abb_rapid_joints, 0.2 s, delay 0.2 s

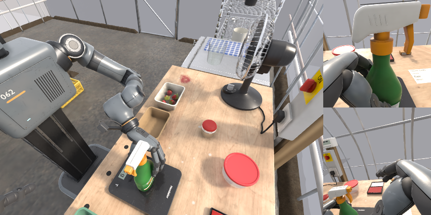R joints 5 47 32 124 -97 73 -138, 472 -229 1163, 25 75 -61, 97 -16 20, 96, tips 17 -13 122, 29 106 124, 6 107 125, -18 107 121. L joints 34 33 -30 115 -155 71 -104, 561 -38 975, 22 -56 -80, -97 -20 -12, 51, tips 18 -10 124, 26 -77 125, 6 -78 125, -15 -75 121. Torso joints 624. Camera 699 -190 1484, -29 61 -74, 91 41 -2
T_ROB_R: MoveAbsJ [5.1,47.2,31.6,124.4,-97.4,73.2,-138.4], vmax, fine, tool0;
T_ROB_R: g_MoveTo 96.0;
T_ROB_R: Set_thumb [16.8,-12.7,121.9];
T_ROB_R: Set_index [29.1,105.9,123.5];
T_ROB_R: Set_middle [5.6,107.0,124.6];
T_ROB_R: Set_ring [-18.0,106.8,121.1];
T_ROB_L: MoveAbsJ [34.3,32.6,-29.7,115.3,-155.3,70.7,-104.3], vmax, fine, tool0;
T_ROB_L: g_MoveTo 51.5;
T_ROB_L: Set_thumb [18.1,-9.9,123.9];
T_ROB_L: Set_index [26.3,-77.2,124.7];
T_ROB_L: Set_middle [5.6,-78.5,124.8];
T_ROB_L: Set_ring [-15.1,-75.3,121.0];
Set_torso [624.4];

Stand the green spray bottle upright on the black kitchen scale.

T_ROB_R: MoveAbsJ [5.1,47.2,31.6,124.5,-97.5,73.2,-138.3], vmax, fine, tool0;
T_ROB_L: MoveAbsJ [32.4,36.7,-23.6,119.5,-149.3,73.1,-107.2], vmax, fine, tool0;
T_ROB_L: g_MoveTo 88.7;
T_ROB_L: Set_thumb [16.5,7.5,123.3];
T_ROB_L: Set_index [28.9,-101.0,124.9];
T_ROB_L: Set_middle [5.6,-102.2,124.9];
T_ROB_L: Set_ring [-16.8,-99.1,121.2];
